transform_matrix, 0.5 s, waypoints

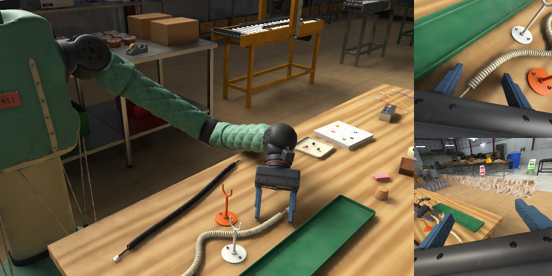R 771 -284 313, 76 64 -7, 64 -76 12, 110. L 843 334 16, 45 -62 -64, -81 -59 0, 70. Camera 1237 -244 584, -66 59 -46, 67 74 0
right matrix: -0.023 0.644 0.765 0.771 0.137 -0.756 0.640 -0.284 0.990 0.120 -0.071 0.313; gripper: 0.110
left matrix: 0.375 -0.808 0.454 0.843 -0.521 -0.589 -0.618 0.334 0.766 -0.005 -0.642 0.016; gripper: 0.070

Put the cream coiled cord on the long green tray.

right matrix: -0.024 0.643 0.765 0.771 0.138 -0.756 0.640 -0.284 0.990 0.121 -0.071 0.313
left matrix: 0.377 -0.809 0.452 0.843 -0.523 -0.588 -0.617 0.334 0.765 -0.004 -0.644 0.015; gripper: 0.001
